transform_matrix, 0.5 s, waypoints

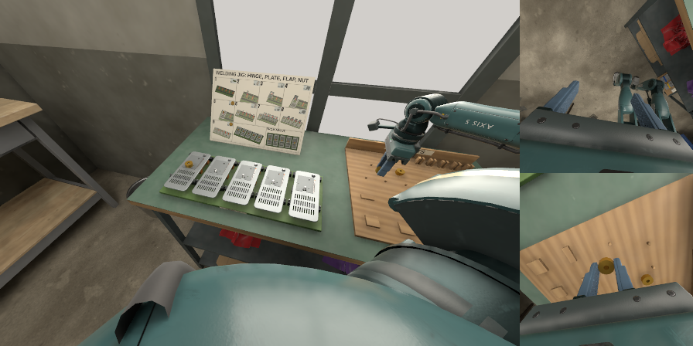R 301 -576 78, 1 0 -100, 66 -75 0, 27. L 309 331 209, 0 0 -100, -5 -100 0, 94. Base. Head -25 46. Camera 102 -34 481, 63 -30 -72, -43 -90 0
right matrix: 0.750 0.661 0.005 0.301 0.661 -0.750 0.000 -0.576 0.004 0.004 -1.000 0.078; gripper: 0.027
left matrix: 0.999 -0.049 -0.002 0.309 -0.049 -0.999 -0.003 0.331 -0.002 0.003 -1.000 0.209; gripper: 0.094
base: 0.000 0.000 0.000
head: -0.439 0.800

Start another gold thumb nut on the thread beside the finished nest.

right matrix: 0.186 0.983 0.006 0.367 0.983 -0.186 0.003 -0.454 0.004 0.006 -1.000 0.082; gripper: 0.014
left matrix: 0.999 -0.049 -0.001 0.309 -0.049 -0.999 -0.003 0.331 -0.001 0.003 -1.000 0.209
